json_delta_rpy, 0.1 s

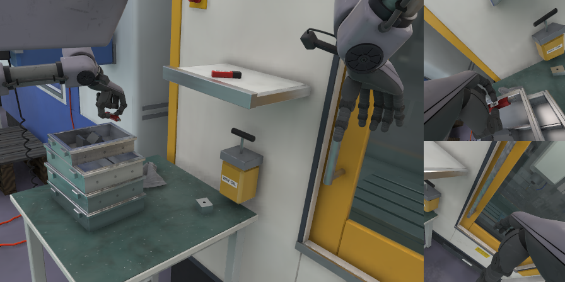R 446 -293 456, 0 0 -100, 100 0 0, 96, tips 15 -12 123, 26 105 124, 5 106 125, -16 106 122, -40 102 103. L 360 404 290, 0 5 -100, -96 -28 -1, 4, tips 15 -31 109, 22 -57 110, 5 -44 67, -12 -41 59, -27 -39 54. Base. Camera -179 -545 661, 67 64 -37, 71 -70 8

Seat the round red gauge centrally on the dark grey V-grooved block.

{"left": {"position": {"x": -16.2, "y": 7.2, "z": -4.7}, "rotation": {"roll": 0.1, "pitch": 0.0, "yaw": -0.7}, "grip": 0.00}}
